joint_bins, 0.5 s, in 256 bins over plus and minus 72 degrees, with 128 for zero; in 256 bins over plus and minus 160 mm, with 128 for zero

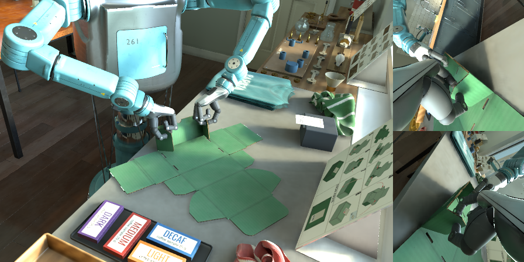R joints 90 41 -109 101 107 -25 -67, 479 -72 63, 35 16 -92, -22 97 9, 0, tips 19 37 106, 24 50 107, 6 45 62. L joints 111 30 -140 104 3 6 54, 471 73 62, 34 -14 -93, 16 98 -9, 0, tips 17 -37 105, 19 -51 108, 7 -45 63. Torso joints 316. Base. Camera 1247 -520 688, -68 49 -55, 54 84 8

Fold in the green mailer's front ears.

131 136 123 140 63 137 207 0 126 122 131 128 132 131 128 128 128 126 139 131 141 133 101 133 0 127 133 130 127 123 131 128 128 128 127 128 128 128
